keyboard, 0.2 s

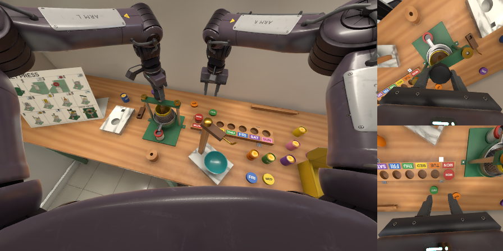R 109 435 474, 0 100 0, -99 0 17, 39. L -138 414 440, 0 100 0, -62 0 78, 52. Base. Camera 657, 0 84 54, 100 0 0

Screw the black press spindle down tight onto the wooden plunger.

L> x40
